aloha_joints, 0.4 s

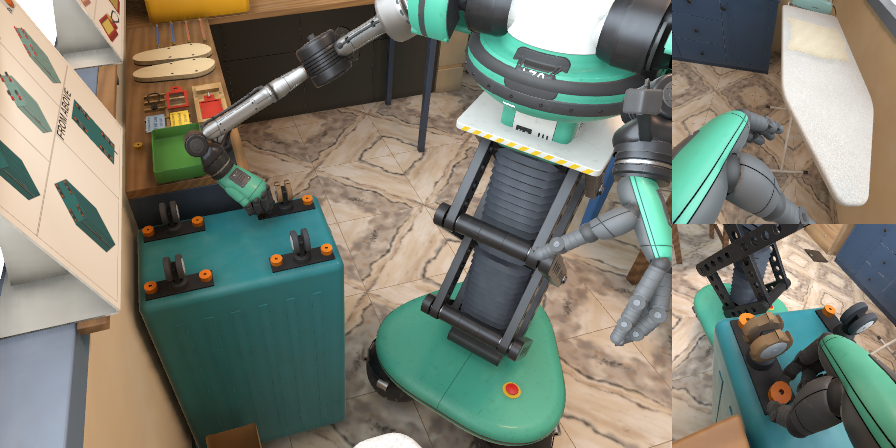R joints 17 52 -13 51 82 -100 -119, 288 -502 730, -24 -4 -97, -12 99 -1, 9, tips 15 30 124, 15 64 126, 6 44 70, -10 40 61, -21 39 55. L joints 70 65 -57 135 -136 97 -34, 484 211 1109, 59 -40 -70, -36 -91 21, 96, tips 15 12 123, 21 -106 124, 4 -106 125, -13 -107 122, -28 -104 102. Torso joints 299. Base. Camera 944 232 1568, -58 -45 -68, -60 80 -2
[1.224, 1.142, -1.001, 2.360, -2.378, 1.686, -0.599, 1.00, 0.015, 0.012, 0.123, 0.021, -0.106, 0.124, 0.004, -0.106, 0.125, -0.013, -0.107, 0.122, -0.028, -0.104, 0.102, 0.289, 0.905, -0.220, 0.886, 1.437, -1.750, -2.079, 0.10, 0.015, 0.030, 0.124, 0.015, 0.064, 0.126, 0.006, 0.044, 0.070, -0.010, 0.040, 0.061, -0.021, 0.039, 0.055, 0.299, 0.000, 0.000, 0.000]

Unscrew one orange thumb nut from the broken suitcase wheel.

[1.224, 1.142, -1.001, 2.361, -2.377, 1.686, -0.599, 1.00, 0.015, 0.012, 0.123, 0.021, -0.106, 0.124, 0.004, -0.106, 0.125, -0.013, -0.107, 0.122, -0.028, -0.104, 0.102, 0.252, 0.905, -0.157, 0.882, 1.475, -1.723, -1.992, 0.13, 0.015, 0.026, 0.124, 0.015, 0.064, 0.125, 0.006, 0.044, 0.072, -0.010, 0.040, 0.063, -0.021, 0.038, 0.056, 0.299, 0.000, 0.000, 0.000]
